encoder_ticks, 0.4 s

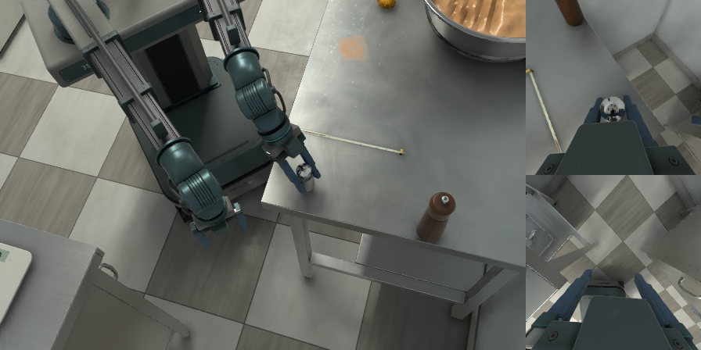R joints -6 139 113 0 -90 10, 701 -99 5, 0 0 -100, -6 -100 0, 80. L joints -10 49 83 -16 -62 31, 697 119 42, 51 16 -85, 30 -95 0, 37. Torso joints 555. Camera 1142 -79 1093, -43 10 -90, 46 88 -12
1976,139,113,2047,1027,2159,80,1938,49,83,1865,1345,2406,37,555

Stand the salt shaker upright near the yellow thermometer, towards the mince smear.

1976,139,113,2047,1027,2159,80,1923,37,71,1791,1425,2458,28,555
